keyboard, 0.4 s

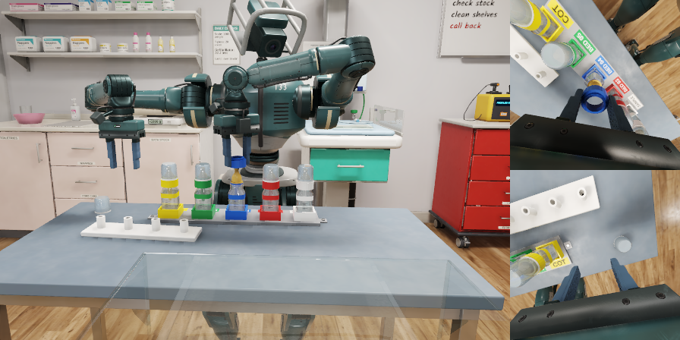R -356 212 996, 1 100 -1, -99 1 14, 56. L -45 191 948, 1 100 1, 85 -1 53, 44. Base. Camera 354, 0 22 98, 100 -1 0

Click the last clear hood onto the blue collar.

R> a67 f55 w11 e2 L> f12 q4 x10
